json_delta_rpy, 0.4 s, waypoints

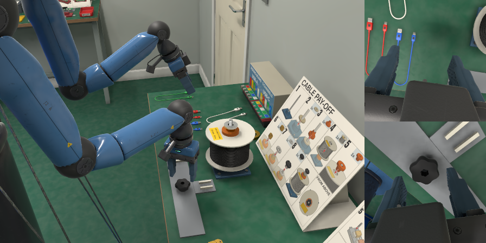R 423 9 868, 0 0 -100, 86 -51 0, 58. L 494 308 1019, 42 0 -91, 0 -100 0, 70. Base. Camera 325 -858 1630, 10 83 -54, 99 -14 -4

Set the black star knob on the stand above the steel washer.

{"right": {"position": {"x": -1.1, "y": -1.6, "z": -40.2}, "rotation": {"roll": 0.0, "pitch": 0.0, "yaw": 0.7}}, "base": {"forward": -0.1, "left": 0.0, "turn_left": 0.0}}
